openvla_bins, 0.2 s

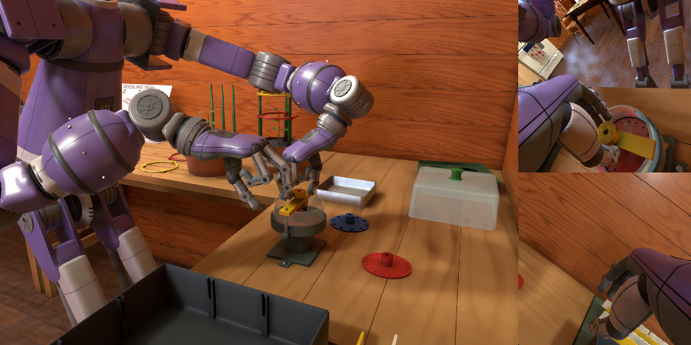R 15 37 624, 46 88 13, 83 -38 -41, 39, tips 15 20 124, 24 74 125, 6 74 126, -10 40 66. L 87 38 846, 0 96 29, 95 -9 29, 37, tips 15 -21 124, 24 -72 125, 6 -73 125, -10 -40 66. Base. Camera 434, -1 -95 -30

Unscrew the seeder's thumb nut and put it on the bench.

128 128 128 128 128 128 104 128 128 128 128 128 128 128 128 128 128 128 128 128 128 128 129 205 152 98 128 128 128 128 128 128 128 128 128 128 128 128 128 128 128
